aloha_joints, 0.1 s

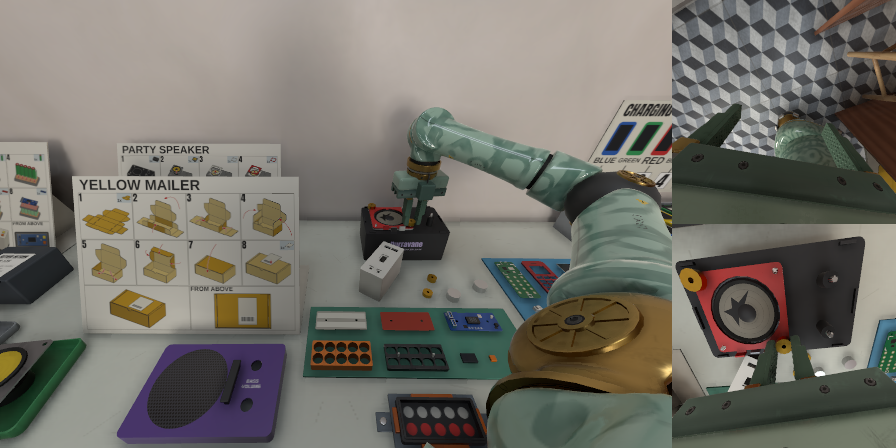R joints 52 89 -28 96 133 -123 86, 425 -552 936, 1 0 -100, -60 -80 0, 20. L joints 47 66 -71 114 78 -81 83, 380 327 640, 0 -1 -100, 17 -99 1, 110. Torso joints 216. Base. Head -44 34. Camera 185 -61 1268, 60 -58 -56, -69 -72 0
[0.812, 1.149, -1.240, 1.981, 1.363, -1.410, 1.457, 1.00, 0.900, 1.554, -0.485, 1.672, 2.319, -2.155, 1.499, 0.18, 0.216, 0.000, 0.000, 0.000, -0.766, 0.593]

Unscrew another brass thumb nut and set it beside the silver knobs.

[0.812, 1.149, -1.240, 1.982, 1.364, -1.410, 1.457, 1.00, 0.887, 1.549, -0.469, 1.670, 2.321, -2.168, 0.985, 0.13, 0.216, 0.000, 0.000, 0.000, -0.766, 0.593]
